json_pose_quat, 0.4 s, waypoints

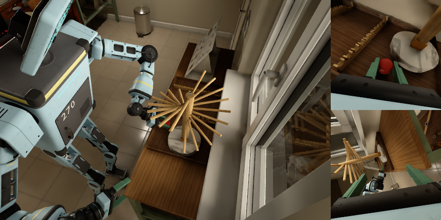R 404 -249 958, 42 83 -37, -17 -33 -93, 110. L 466 184 857, 80 19 -57, 23 -97 -1, 36. Base. Camera 642 -460 1815, -17 60 -78, 96 27 -1
{"right": {"position": [0.404, -0.249, 0.958], "rotation": [0.544, -0.805, 0.193, -0.133], "gripper": 0.110}, "left": {"position": [0.466, 0.184, 0.857], "rotation": [0.055, -0.881, -0.101, -0.459], "gripper": 0.036}, "base": [0.000, 0.000, 0.000]}

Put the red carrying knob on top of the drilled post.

{"left": {"position": [0.437, 0.197, 0.896], "rotation": [0.054, -0.906, -0.074, -0.412], "gripper": 0.000}}
